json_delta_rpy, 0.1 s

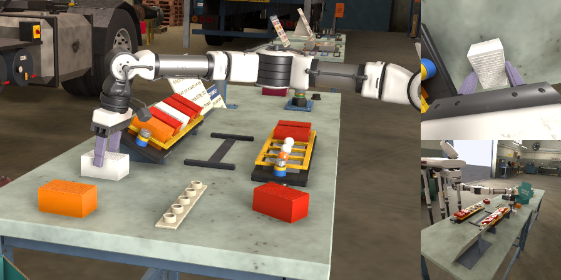R 958 124 41, 18 0 -98, 9 100 1, 57. Base. Camera 474 1327 427, 19 -95 -25, -98 -20 4

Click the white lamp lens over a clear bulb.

{"arm": {"position": {"x": -0.7, "y": 0.3, "z": 4.5}, "grip": 0.43}}
